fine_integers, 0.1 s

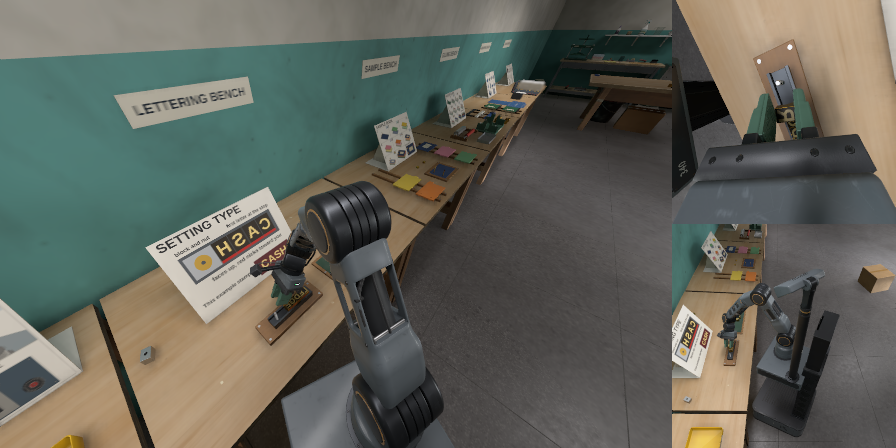R 421 133 112, -18 50 -85, 97 22 -8, 24. Base. Camera 17 131 732, 68 -31 -66, -42 -91 0
42137,13306,11206,-16672,-20414,-3862,2445,0,0,0

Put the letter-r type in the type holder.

41550,14074,10933,-15119,-21543,-4150,1530,4,1,-4
